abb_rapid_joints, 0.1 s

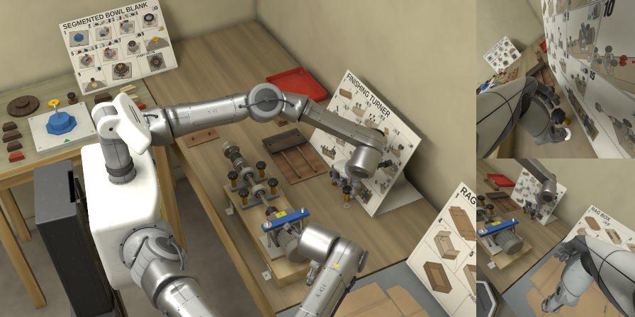R joints 55 91 -45 119 -80 62 -159, 477 -264 247, -22 12 -97, 89 43 -14, 89, tips 10 -2 134, 25 104 136, 6 104 135, -12 104 131. L joints 93 21 -115 44 -81 91 -44, 715 153 55, 0 0 -100, 14 -99 0, 49, tips 13 -18 134, 26 -83 135, 6 -84 135, -11 -44 71. Torso joints 711. Base. Camera 127 -1173 1492, 14 73 -66, 96 -26 -9
T_ROB_R: MoveAbsJ [54.8,90.6,-45.2,118.7,-79.6,61.6,-158.6], vmax, fine, tool0;
T_ROB_R: g_MoveTo 89.2;
T_ROB_R: Set_thumb [10.1,-1.7,133.6];
T_ROB_R: Set_index [24.9,103.6,135.6];
T_ROB_R: Set_middle [6.4,103.8,135.5];
T_ROB_R: Set_ring [-11.6,104.2,131.4];
T_ROB_L: MoveAbsJ [93.4,21.2,-115.5,44.4,-81.4,90.9,-44.1], vmax, fine, tool0;
T_ROB_L: g_MoveTo 49.2;
T_ROB_L: Set_thumb [13.3,-18.0,133.8];
T_ROB_L: Set_index [26.0,-82.8,134.8];
T_ROB_L: Set_middle [6.5,-83.9,134.9];
T_ROB_L: Set_ring [-10.9,-43.6,70.9];
Set_torso [711.2];
Set_base [0.0,0.0,0.0];

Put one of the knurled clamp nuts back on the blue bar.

T_ROB_R: g_MoveTo 89.1;
T_ROB_R: Set_thumb [10.1,-2.3,133.6];
T_ROB_R: Set_middle [6.3,104.7,134.8];
T_ROB_R: Set_ring [-11.7,104.6,131.4];
T_ROB_L: MoveAbsJ [93.4,21.3,-115.5,44.4,-81.4,90.8,-44.2], vmax, fine, tool0;
T_ROB_L: g_MoveTo 45.0;
T_ROB_L: Set_thumb [13.7,-21.5,133.8];
T_ROB_L: Set_index [26.0,-80.3,134.8];
T_ROB_L: Set_middle [6.5,-81.4,134.9];
T_ROB_L: Set_ring [-10.9,-44.0,70.2];
Set_base [-0.1,0.0,0.0];
